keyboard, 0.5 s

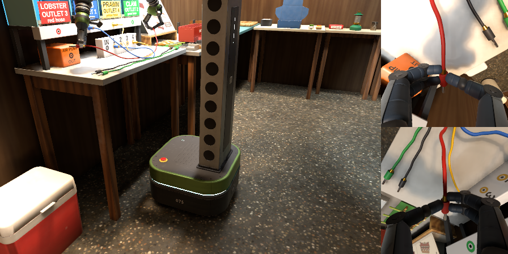R -232 179 1809, -20 97 13, -87 -12 -48, 6, tips 0 -10 125, 12 12 131, -12 13 131. L -489 207 1295, -22 97 9, 27 15 -95, 5, tips 0 10 125, 12 -12 131, -12 -13 131. Base. Camera 1108, 0 42 91, 100 -1 0

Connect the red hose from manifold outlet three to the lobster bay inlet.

R> a38 f25 s47 q19 x6 L> a19 r29 w20 i1 e19 x5
